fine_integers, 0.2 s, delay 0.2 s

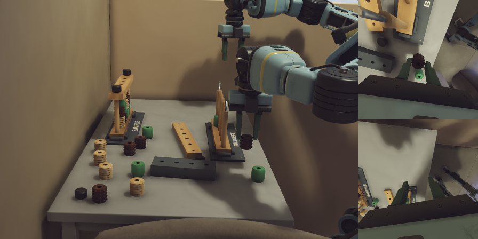R 605 -20 221, 0 1 -100, -65 -76 -1, 50. L 343 416 96, 0 0 -100, -86 -52 0, 35. Base. Camera -85 1475 504, 50 -81 -31, -85 -53 3
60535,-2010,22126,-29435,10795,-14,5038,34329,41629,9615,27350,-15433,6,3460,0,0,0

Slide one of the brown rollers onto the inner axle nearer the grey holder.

60551,-2028,22113,-29433,10794,-10,5038,37570,36756,17620,27335,-15425,-37,2186,11,-20,3
